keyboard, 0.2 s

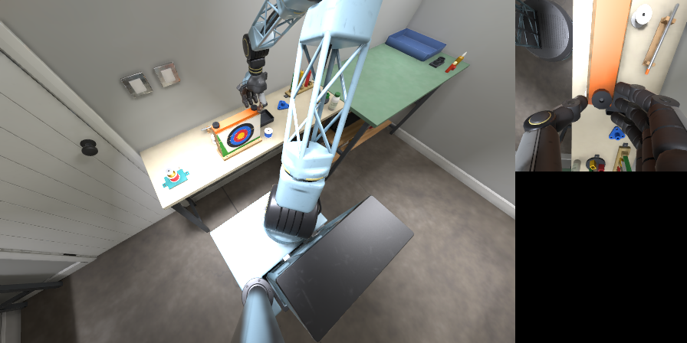R -12 606 744, -2 100 2, -62 -3 79, 47, tips 0 -36 176, 30 32 178, 0 35 178, -30 30 177. Base. Camera 864, 0 87 50, 100 0 0

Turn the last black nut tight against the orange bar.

> a1 w1 q15 x7 thumb 0 4 -1 index 0 -6 1 middle 0 -4 0 ring 0 -7 0
